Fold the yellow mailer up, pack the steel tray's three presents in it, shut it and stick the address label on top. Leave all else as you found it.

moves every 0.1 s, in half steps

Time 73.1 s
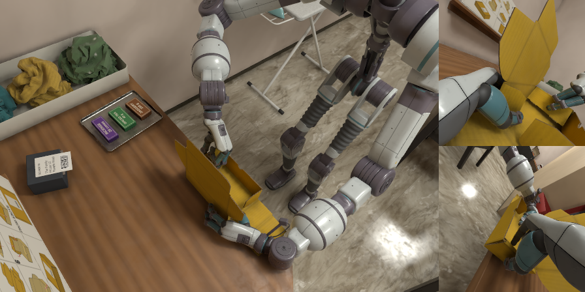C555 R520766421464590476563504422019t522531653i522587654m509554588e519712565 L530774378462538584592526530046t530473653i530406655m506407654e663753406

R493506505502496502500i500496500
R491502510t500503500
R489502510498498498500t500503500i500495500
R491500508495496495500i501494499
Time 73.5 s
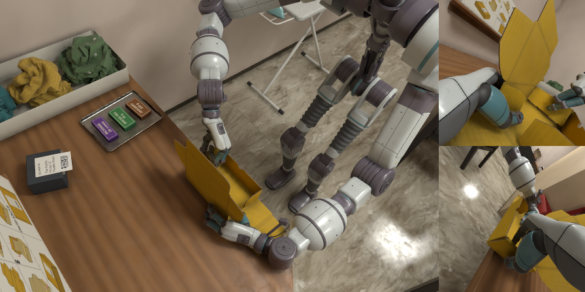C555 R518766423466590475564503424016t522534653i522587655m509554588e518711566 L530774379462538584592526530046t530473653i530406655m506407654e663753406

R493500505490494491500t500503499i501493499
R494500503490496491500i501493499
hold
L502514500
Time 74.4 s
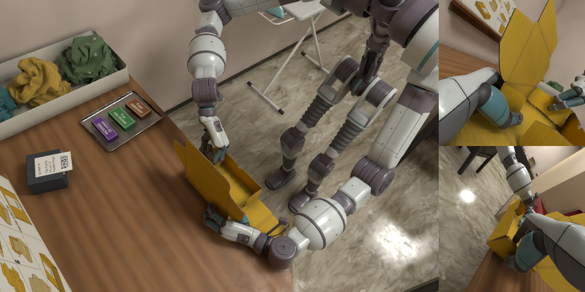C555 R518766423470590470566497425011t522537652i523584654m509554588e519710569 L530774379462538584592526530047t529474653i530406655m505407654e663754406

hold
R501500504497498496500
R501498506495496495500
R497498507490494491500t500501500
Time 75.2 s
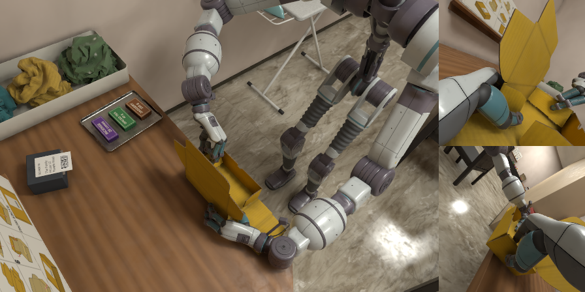C555 R518765424483588456571480432010t522538652i523583654m509554587e521710573 L530774379462538584592526530047t528474653i530407655m505407654e663754406

R494500503488492490500t500503500i501492499m500500499
R494502503490494491500t500504499i501492498
R494500501491496493500t500506499i501491498m500501499
R496500501495498495500t500507499i501490498m500501499
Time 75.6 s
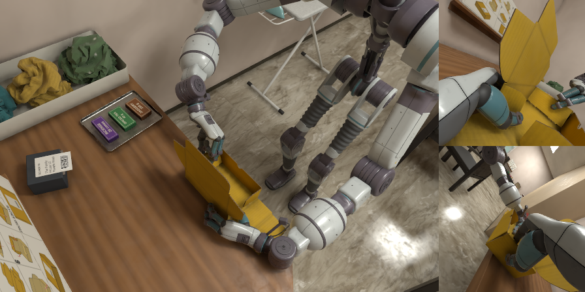C555 R518765424490586450572471437007t522540652i523580654m509554586e523713575 L530774379462538584592526530047t529474653i530407655m505407654e663754406

Ri501490498m500500499
Rt500509498i501489498m500500499
R500500500t501510497i502488497m500500498
Rt501512497i502488497
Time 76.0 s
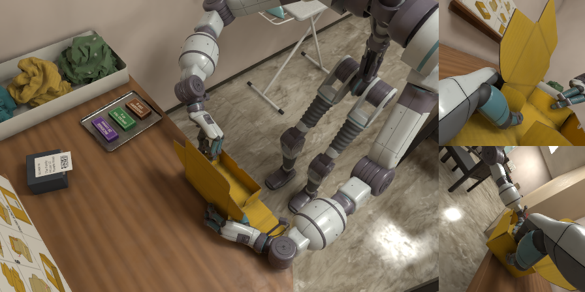C555 R517765424490586450572471437003t522542652i524576654m509555584e523713575 L530774379462538584592526530047t529474653i530407655m505407654e663754406

Rt501513496i502488496m500500498
Rt501514496i502487496m500500498 L502500498
Rt501512496m500501497 L501484494
Rt500508498i501491498m500500497 L505474483500500498500
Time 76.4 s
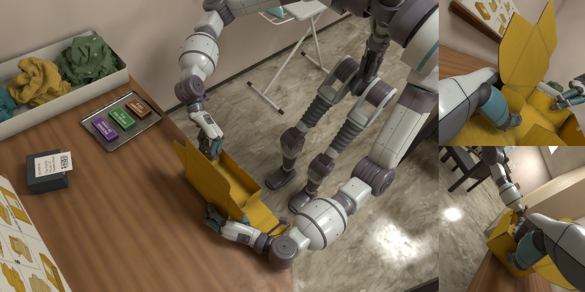C555 R517765424490586450572471437003t522543652i524576654m509555581e523713575 L530772378462538584592526530048t523476653i530407655m505407654e664754406

Rt501508498m500501497 L510478464501502494500i500501500
L514488451503502491500t499501500i500499500m500499500
Rt501510497i501490497 L515492447503502491500t499504500i500496500m500496500
L517494444503502491500
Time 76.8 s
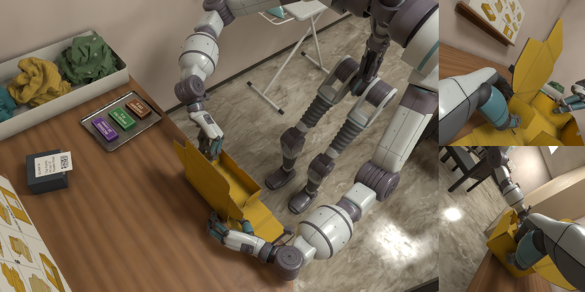C555 R517765424490586450572471437004t522542652i524576654m509556579e523713575 L533769368465539585594520529053t521479653i530405655m505405654e663750399

L520494438503500491500i500498500
L523496433503496491500t500501500
L527498433503496491500
L525498441501496494500
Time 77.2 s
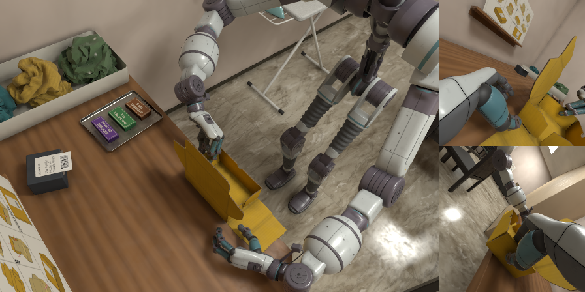C555 R517765424490586450572471437004t522542652i524576654m509556579e523713575 L538768354466539585594514531056t521480653i530404655m505404654e663745391

L513498467
hold
hold
hold
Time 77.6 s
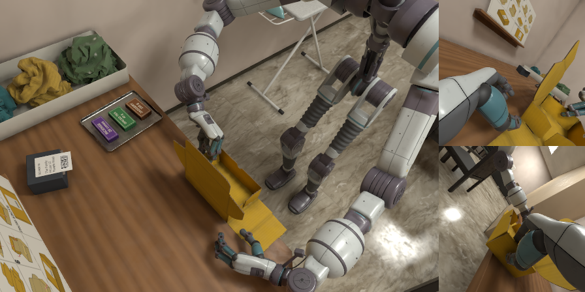C555 R517765424491586450572471437004t522542652i524576654m509556579e523713575 L539768351465539585594513532056t521480653i530404655m505404654e663743389

hold
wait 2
L500500502
hold
hold
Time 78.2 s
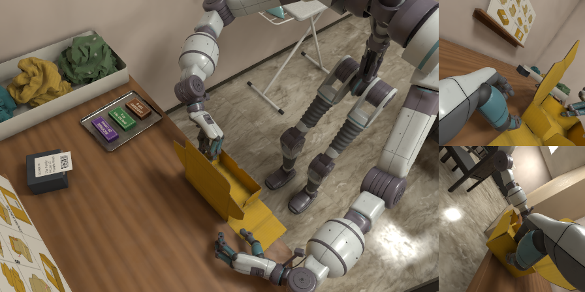C555 R517765424491586450572471437004t522542652i524576654m509556579e523713575 L539768352465540585594513532056t521480653i530404655m505404654e663743389

R498502502493496493500 L528488508495486493500t500498500i500501500m500501500
R498504502486492490500 L556474517488472488500t500495500i500505500m500505500
R500502502488494492500t502511497i502489497 L571466525486468486500t500495500i500508500m500508500
Rt502513497i502486496 L567460527486468488500t500495500i500505500m500505500
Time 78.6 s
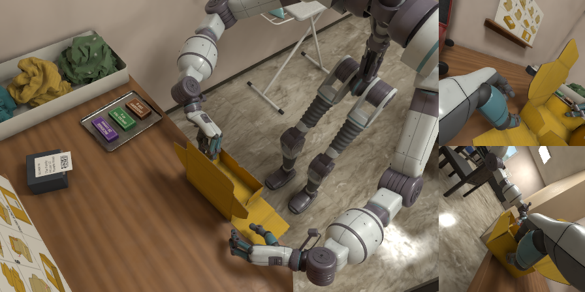C555 R517765424497583444572463442003t521543652i524577655m509556579e525717575 L550763355455550574587508548046t521476653i530410655m505410655e683749394

Rt503512497i502487496m500500499 L561464526486468488500t500496500i500505500m500505500
Rt502509498i501490497 L554466530486470486500t500496500i500504500m500504500
Rt503509497 L528462548485478482500t500496500
L501460569484486476500t500494499i500504499
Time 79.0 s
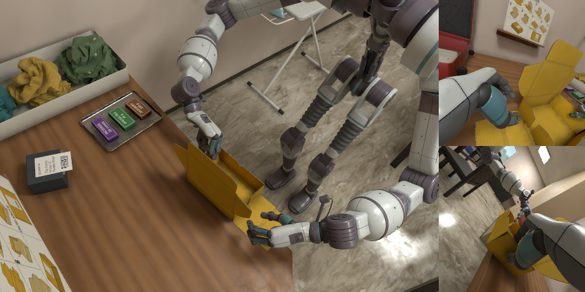C555 R517765424497583444572463442003t521543652i524577655m509556578e526717575 L558755362448564557577505564036t522471653i530414655m505414654e704750399

L471460582483492470500t500499500i500501500
L452464587483498468500t499500500i500499500
L440472589485500472500t500501500
L438486589490500479500
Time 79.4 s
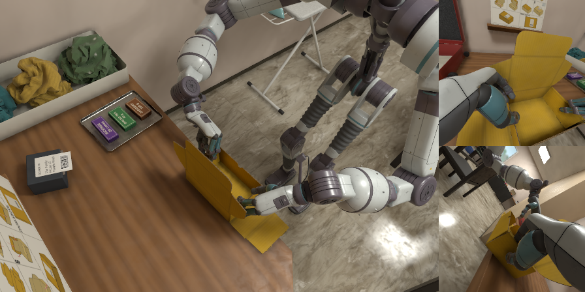C555 R517765424497583444572463442003t522543652i524577655m509556578e526717575 L549749381462579547575497566035t521470653i530414654m505414654e695750397

L435504586494502489500
L432516580497502494500
L432522578
L434524576
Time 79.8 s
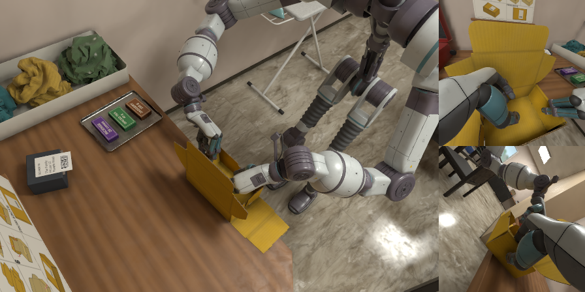C555 R517765424497583444572463442003t522543652i524577655m509556578e526717575 L535753398465582546576495565035t521470653i530414654m505414654e680754402

L447534561
L463544543
L473550533
L475550531
